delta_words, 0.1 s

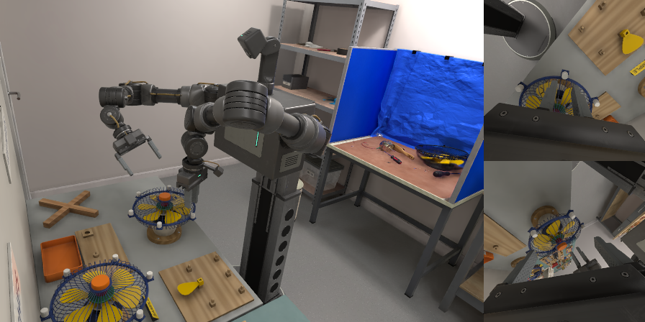R -299 547 1066, 66 67 -35, 69 -35 63, 110. L -103 589 907, 0 100 0, -44 0 -90, 28. Base. Camera 768, 5 42 91, 99 -11 0

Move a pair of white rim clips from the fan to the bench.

R right 20 up 1 near 27 tipaway 1 ccw 8 tipleft 9 L right 0 B500500500
